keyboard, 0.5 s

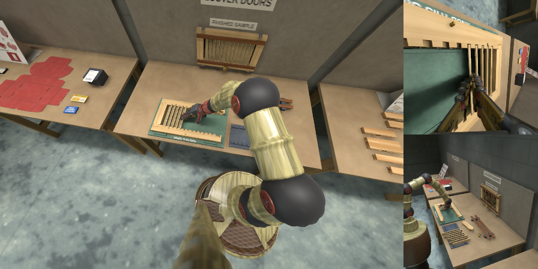R -121 807 486, -70 70 14, -69 -71 13, 5. Base. Head 11 66. Camera 846, 0 91 40, 100 0 0

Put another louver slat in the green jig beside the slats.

> s1 z15
